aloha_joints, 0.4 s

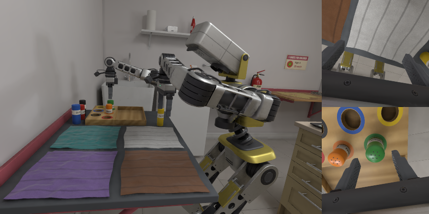R joints 94 39 -64 32 67 -107 -6, 561 -462 118, 0 0 -100, -6 -100 0, 60. L joints 102 12 -76 102 -75 103 -87, 341 -17 149, 0 0 -100, 0 -100 0, 110. Torso joints 270. Base. Camera 581 743 363, -27 -93 -25, -96 27 6
[1.774, 0.202, -1.331, 1.778, -1.313, 1.798, -1.512, 1.00, 1.641, 0.681, -1.124, 0.557, 1.169, -1.873, -0.112, 0.55, 0.270, 0.000, 0.000, 0.000]

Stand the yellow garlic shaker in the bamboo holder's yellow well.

[1.774, 0.202, -1.331, 1.779, -1.313, 1.798, -1.512, 1.00, 1.644, 0.687, -1.122, 0.573, 1.170, -1.883, -0.112, 0.55, 0.270, 0.000, 0.000, 0.000]
